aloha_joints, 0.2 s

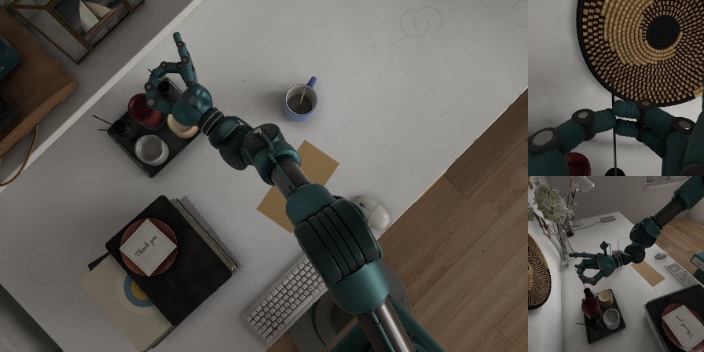R joints 13 51 92 -28 -49 66, 879 -76 249, 100 9 0, 9 -100 3, 0, tips 0 -10 129, 35 88 140, 12 5 131, -12 5 131, -35 88 140. Camera 500 -31 1341, 5 -5 -100, -70 -71 0
[0.222, 0.887, 1.607, -0.492, -0.860, 1.159, 0.00, 0.000, -0.010, 0.129, 0.035, 0.088, 0.140, 0.012, 0.005, 0.131, -0.012, 0.005, 0.131, -0.035, 0.088, 0.140]

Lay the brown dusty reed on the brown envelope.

[0.221, 0.821, 1.603, -0.456, -0.800, 1.225, 0.00, 0.000, -0.007, 0.127, 0.035, 0.086, 0.141, 0.012, 0.002, 0.129, -0.012, 0.002, 0.129, -0.035, 0.086, 0.141]
